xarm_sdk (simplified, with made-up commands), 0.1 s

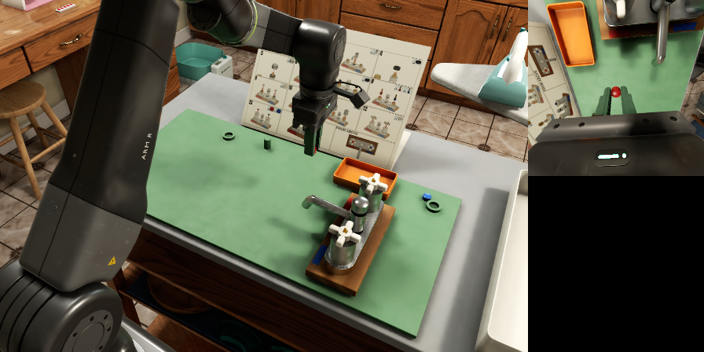R 636 -36 144, 0 1 -100, -100 -7 0, 17. Base. Camera -39 -360 715, 63 41 -66, 55 -84 0
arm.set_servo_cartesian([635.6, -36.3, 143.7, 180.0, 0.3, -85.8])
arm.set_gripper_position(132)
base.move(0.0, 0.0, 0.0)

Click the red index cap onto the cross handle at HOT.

arm.set_servo_cartesian([633.5, -88.6, 158.9, 179.9, 0.0, -85.8])
arm.set_gripper_position(0)
base.move(0.1, 0.0, 0.0)
